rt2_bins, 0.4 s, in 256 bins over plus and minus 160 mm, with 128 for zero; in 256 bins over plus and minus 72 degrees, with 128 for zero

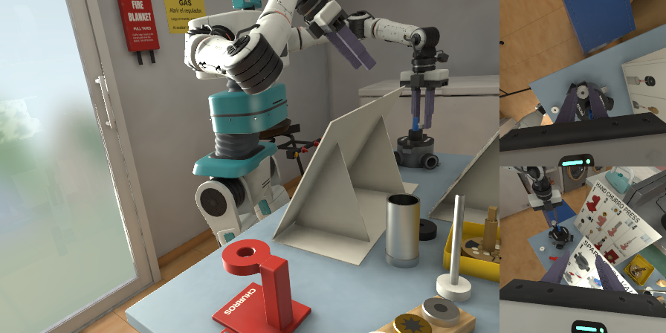R 415 -106 333, 54 33 -78, 53 -85 0, 64. L 546 192 111, 0 0 -100, 87 -48 0, 27. Base. Camera 564 -1017 386, -46 84 -31, 89 44 -12

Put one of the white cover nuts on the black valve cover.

0 128 128 128 128 128 128 127 128 128 124 128 128 128 211 128 128 128
